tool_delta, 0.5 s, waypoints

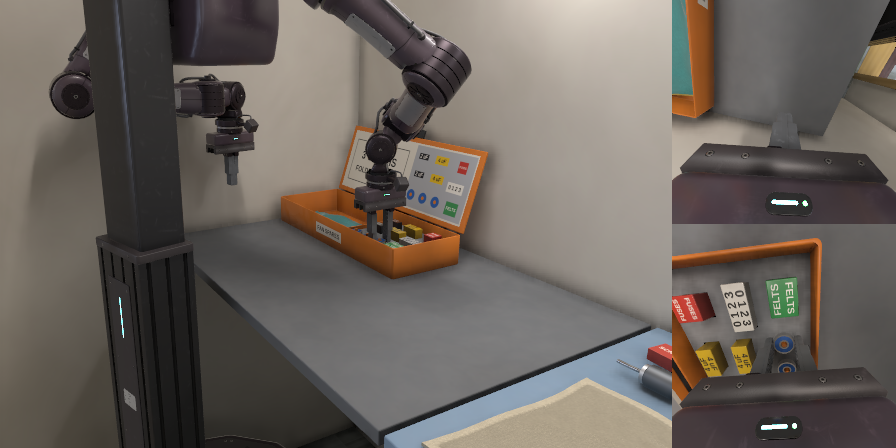R 101 420 1303, 0 100 1, -86 1 -51, 28. L -259 326 1477, 0 100 0, -76 0 -66, 0. Base. Camera 1278, 0 29 96, 100 -1 0

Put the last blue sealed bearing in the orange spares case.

R500500512499501500472 L501499500500500500503 B500500500
